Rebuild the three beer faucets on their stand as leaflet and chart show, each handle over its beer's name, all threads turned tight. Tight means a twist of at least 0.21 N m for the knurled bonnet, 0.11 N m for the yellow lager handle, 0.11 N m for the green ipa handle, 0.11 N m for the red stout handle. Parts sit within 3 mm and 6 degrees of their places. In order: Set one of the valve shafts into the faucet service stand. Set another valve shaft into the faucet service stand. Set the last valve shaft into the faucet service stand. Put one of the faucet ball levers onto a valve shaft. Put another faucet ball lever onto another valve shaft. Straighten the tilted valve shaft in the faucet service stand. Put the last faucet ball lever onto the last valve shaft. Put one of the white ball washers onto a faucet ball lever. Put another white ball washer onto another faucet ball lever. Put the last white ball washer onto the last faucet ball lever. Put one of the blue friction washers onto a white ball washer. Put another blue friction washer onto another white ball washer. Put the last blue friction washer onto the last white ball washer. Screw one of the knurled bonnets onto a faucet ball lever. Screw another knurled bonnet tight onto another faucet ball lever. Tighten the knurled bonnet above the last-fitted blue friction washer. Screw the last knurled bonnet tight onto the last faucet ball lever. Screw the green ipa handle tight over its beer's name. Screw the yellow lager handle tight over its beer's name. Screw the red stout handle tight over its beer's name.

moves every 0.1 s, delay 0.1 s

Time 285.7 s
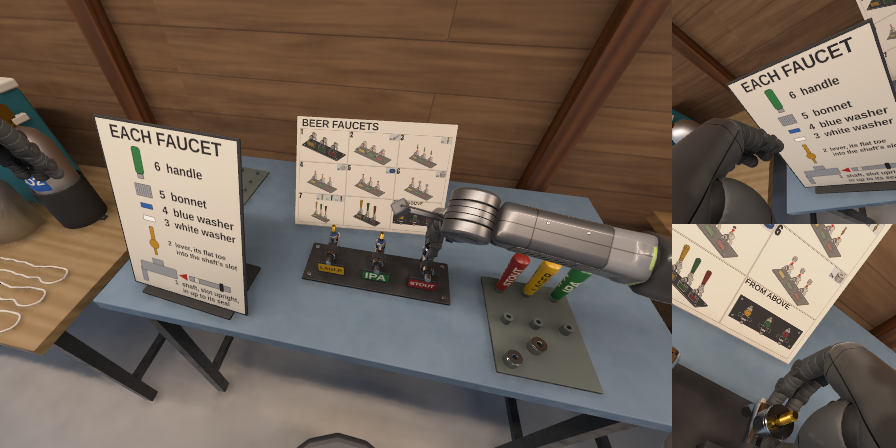C546 R552625351499600500536501593022t515528624i524565625m507565625r490542556l478542551e615575293 L419550303500600500517500401096t515512623i521394624m504394625r487393622l472396602e368552254 E491545

R501499500499467500500t502500500i500503500m500503500r500499500
R501500499499449500500t502500499i500503500m500503500
R502499499500444500500t501499499i500503500
R501499499500446501500e519479476
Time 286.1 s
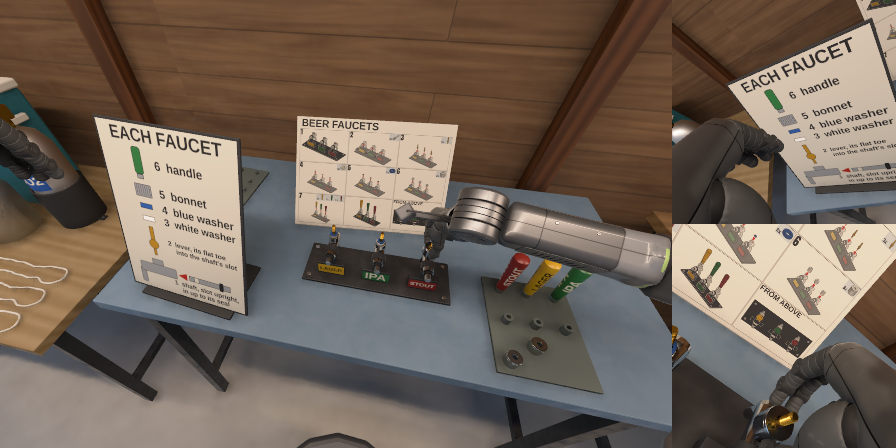C546 R552625352500600499507501600027t516526624i524568625m506568624r491541556l478542551e620572288 L419550303500600500517500401096t515512623i521394624m504394625r487393622l472396602e368552254 E491545

R500499500500451501500t500499500r500499502l500498502
R499499501500455501500
R499499500500457501500l501498503
R500498500500458501500r500500502l501500502
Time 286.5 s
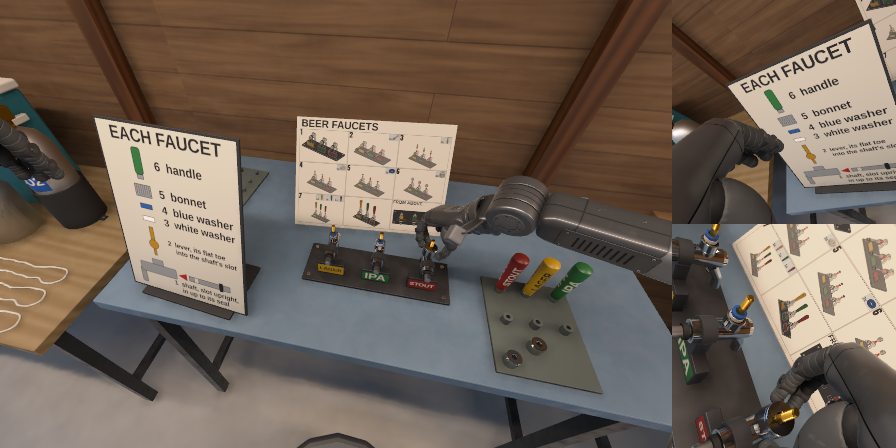C546 R552625351502600499443502582029t516525624i524570625m506568625r491540558l478540552e625567282 L419550303500600500517500401096t515512623i521394624m504394625r487393622l472396602e368552254 E491545

R500498500500458502500t499500500i500499500l500500502
R499498500500456502500m500501501r500500502l500500502
R500499500500451501500r500500502
R500499500500445500500l500500502
